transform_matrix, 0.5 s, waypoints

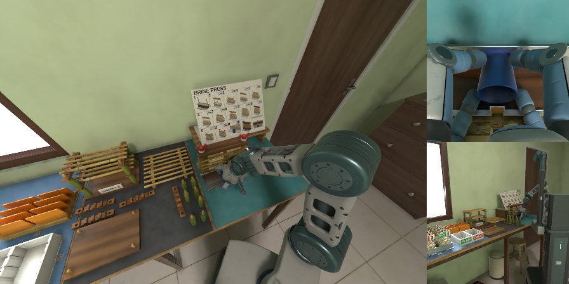R 416 300 40, 26 26 -93, -5 96 26, 60, tips 0 -32 158, 33 0 158, 0 47 157, -47 0 157. Base. Head 25 45. Camera 14 197 707, 64 30 -71, 42 -91 0
matrix: -0.965 -0.046 0.256 0.416 0.024 0.964 0.265 0.300 -0.260 0.262 -0.930 0.040; gripper: 0.060; thumb: 0.000 -0.032 0.158; index: 0.033 0.000 0.158; middle: 0.000 0.047 0.157; ring: -0.047 0.000 0.157
base: 0.000 0.000 0.000
head: 0.437 0.784

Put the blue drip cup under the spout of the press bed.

matrix: -0.966 -0.046 0.256 0.405 0.024 0.964 0.264 0.289 -0.259 0.261 -0.930 0.077; gripper: 0.061; middle: 0.000 0.047 0.158; ring: -0.047 0.000 0.158
